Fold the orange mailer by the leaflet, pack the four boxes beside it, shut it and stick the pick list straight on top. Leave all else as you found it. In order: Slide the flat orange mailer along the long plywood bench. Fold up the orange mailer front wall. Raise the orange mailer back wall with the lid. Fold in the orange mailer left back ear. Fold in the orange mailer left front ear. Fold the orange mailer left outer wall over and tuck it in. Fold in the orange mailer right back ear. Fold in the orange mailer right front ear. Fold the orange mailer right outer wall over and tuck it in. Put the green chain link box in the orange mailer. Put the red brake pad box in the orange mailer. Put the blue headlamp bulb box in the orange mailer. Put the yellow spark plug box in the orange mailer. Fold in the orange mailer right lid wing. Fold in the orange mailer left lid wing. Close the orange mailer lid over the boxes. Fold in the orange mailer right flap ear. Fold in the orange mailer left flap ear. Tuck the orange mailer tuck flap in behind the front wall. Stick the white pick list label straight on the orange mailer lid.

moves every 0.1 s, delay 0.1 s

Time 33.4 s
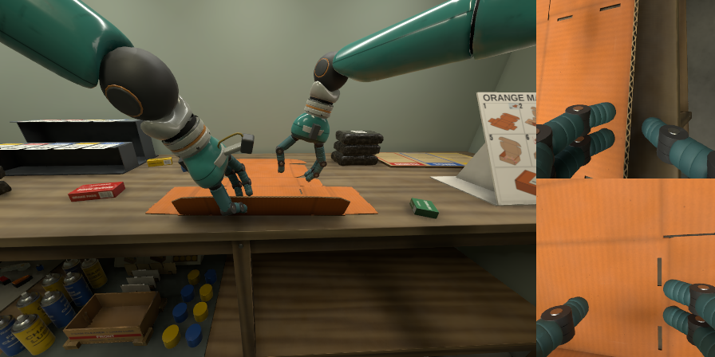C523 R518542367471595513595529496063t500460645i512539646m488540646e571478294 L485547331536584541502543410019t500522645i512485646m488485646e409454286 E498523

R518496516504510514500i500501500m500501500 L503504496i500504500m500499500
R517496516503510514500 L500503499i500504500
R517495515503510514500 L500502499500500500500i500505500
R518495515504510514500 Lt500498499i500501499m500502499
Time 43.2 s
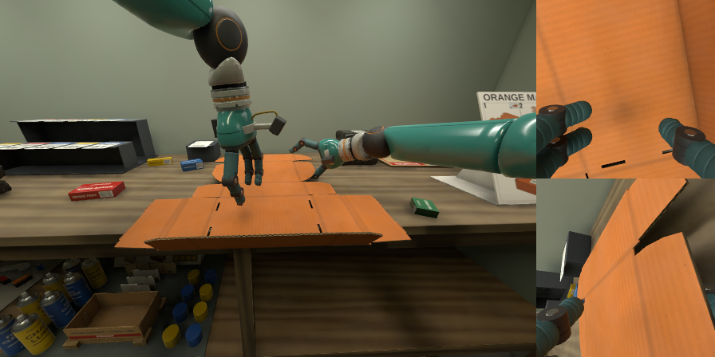C523 R524546395434539564550587498065t500458645i512541646m488541646e576507285 L485544335508600506470508405052t500535646i512466647m488466646e427453290 E498523

L494534504e509521504
L497529501500500501500
Ri500500501 L499517500
hold
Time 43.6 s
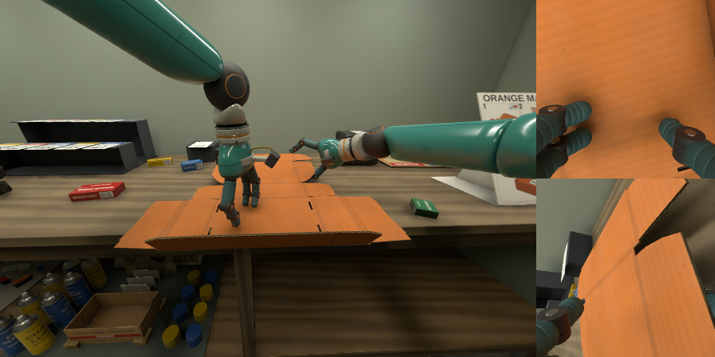C523 R524546394434539564550587498066t500458645i512542647m488541646e575508285 L484556336506600504469506405052t500535646i512466647m488465646e430461292 E498523

Lt500501500
L500502500
Ri500499500
L500505500
L500507499
L499509499
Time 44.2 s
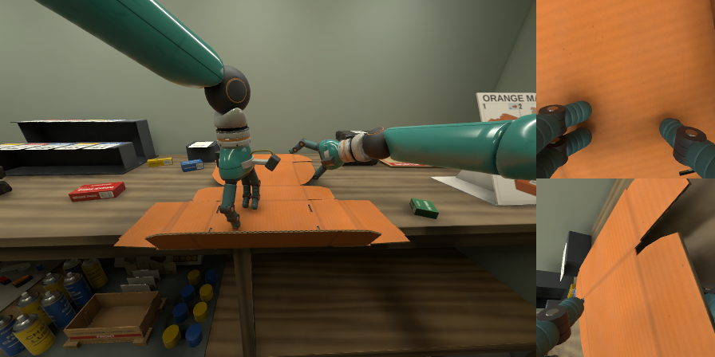C523 R524546394434539564550587499066t500458645i512542647m488541646e575508285 L484556336506600504469506405053t500536645i512466647m488466646e430461292 E498523

Ri500499499
Rm500499501 L500509499m500500501
Ri500499499 L500510499
hold
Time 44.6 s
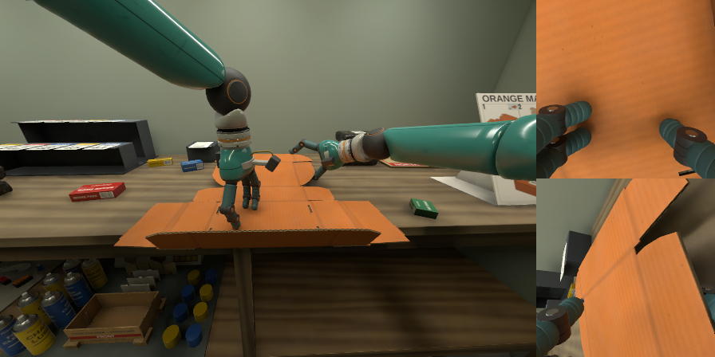C523 R524546394434539564550587499066t500458645i512541646m488542647e575508285 L484556336505600503469505405052t500535645i512466647m488465647e431462292 E498523

Lm500501500
Ri500501500 L500509500t500502502
hold
Rm500498500
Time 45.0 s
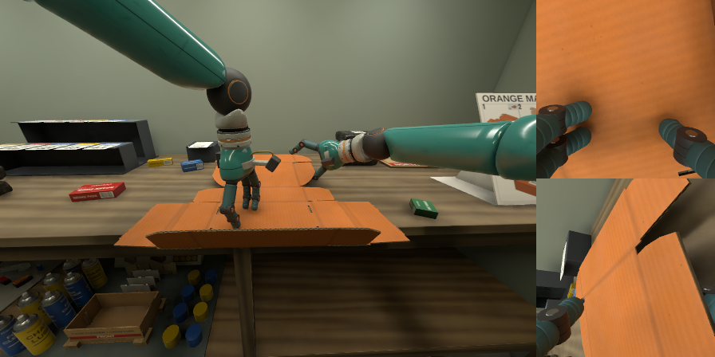C523 R524546394434539564550587499065t500458645i512541646m488542647e575508285 L484556336505600503469504405052t500535645i512466647m488465647e431462292 E498523

hold
R501498500501499499500 Lt500502502
R505491489505495496500
R508485478509491493500m500498499
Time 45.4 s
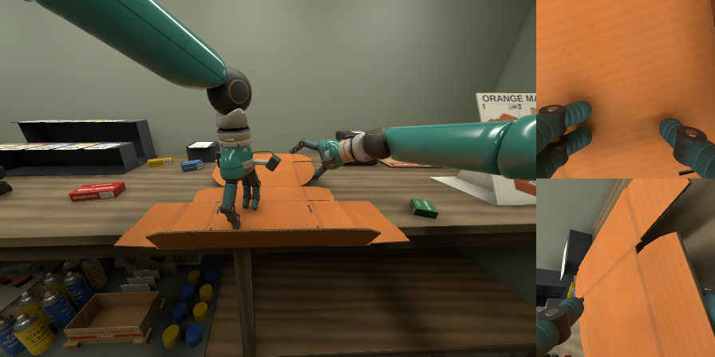C523 R525545392433539563552585503066t500458645i512541646m488541647e579508284 L484556336505600503469504405052t500535645i512466647m488466647e431462292 E498523

R507485476511488492500
R503486480511486492500
R500488485510486492500i500498501
R499490486510486492500
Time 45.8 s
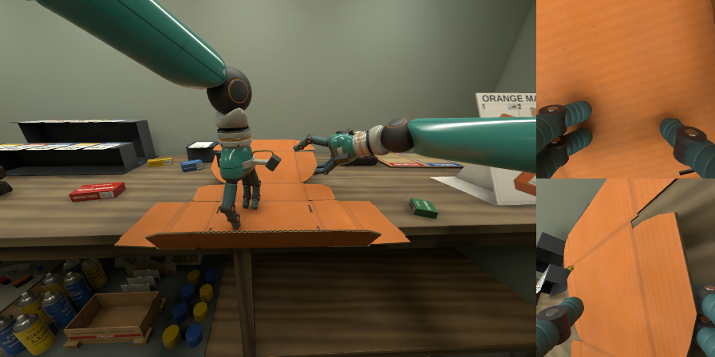C523 R526539383426538556559576527067t500458645i512543646m488541646e589508279 L484556336505600503468505405053t500536646i512466647m488466646e431462292 E498523

R500491486510486492500i500496500m500498500
R500493485510486492500i500496500
R499494485510487492500i500495500 L499510499
R499495485510487492500 Lm500499501
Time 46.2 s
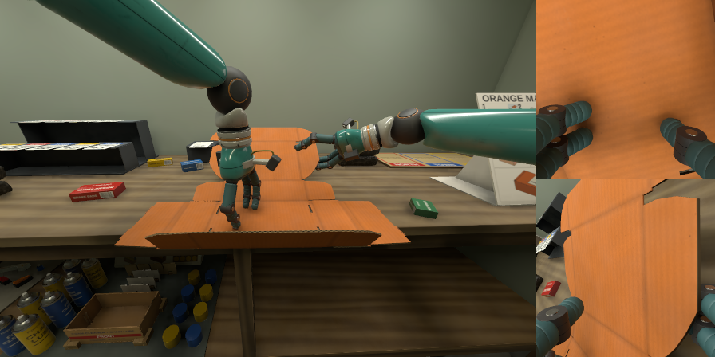C523 R526536376421540546560562550067t500458645i512543647m488541646e593508278 L484556336505600503468505405053t500536646i512466647m488466646e431462292 E498523

R498495484510487492500i500495500
R498496483511487492500 Lt500500501
R498498482511487493500i500494499
R498500481511486493500 Lm500498500
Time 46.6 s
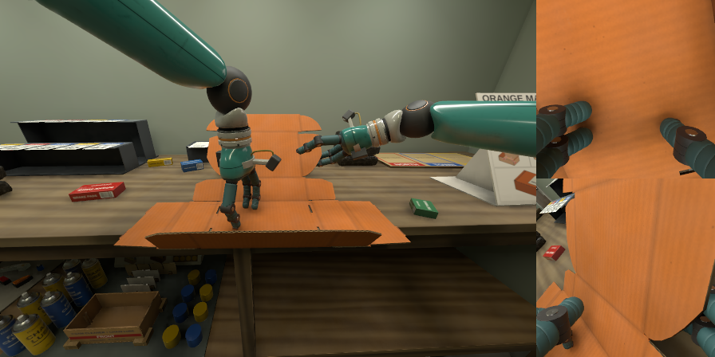C523 R525534369418543538556547568067t500458645i512543647m488541646e595507277 L484556336505600503468505405053t500536646i512466647m488466647e431462292 E498523

R498502481511486494500i500494499e508499496
R498502481511486495500i500494500 Lt500501500
R498504479511486496500
R498504479512486497500
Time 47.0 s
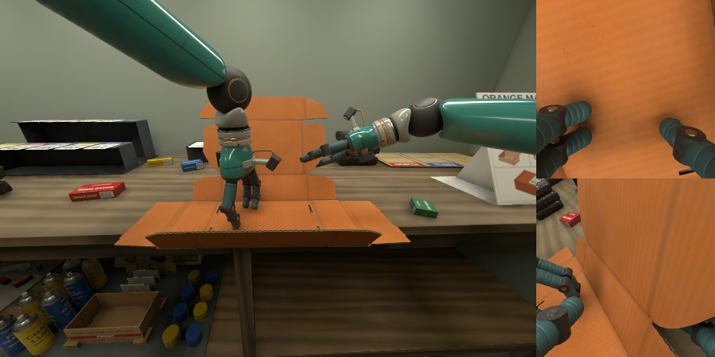C523 R524535359415545526541528587065t500458645i512541646m488541646e599508274 L484556336505600503468504405053t500536645i512466647m488466646e431462292 E498523

R498508480512486497500i500494500
R498509483513487497500 Lt500500501
R499512487514489497500
R500515491516490497500 L499510499
